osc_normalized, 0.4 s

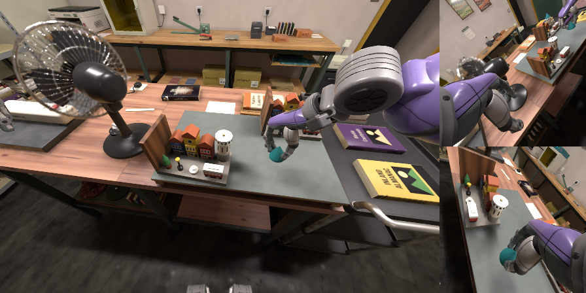R 396 -158 158, -16 -9 -98, 85 50 -18, 27, tips 15 25 124, 23 66 125, 6 68 126, -10 43 57. L 330 430 284, 0 1 -100, -88 48 0, 51, tips 15 -14 124, 24 -79 126, 6 -80 125, -10 -40 66. Base. Head 0 49. Camera 141 0 465, 66 0 -75, 0 -100 0

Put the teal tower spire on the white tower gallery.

[0.182, 0.511, 0.222, -0.011, 0.000, -0.186, 0.74, 0.000, 0.000, 0.000, 0.000, 0.000, 0.000, 0.000, 0.000, 0.000, 0.000, 0.000, 0.000, 0.000, 0.000, 0.000, 0.000, 0.000, 0.000, -0.06, 0.000, 0.000, 0.000, 0.000, 0.000, 0.000, 0.000, 0.000, 0.000, 0.000, 0.000, 0.000, 0.000, 0.000, 0.000, 0.000, 0.000]
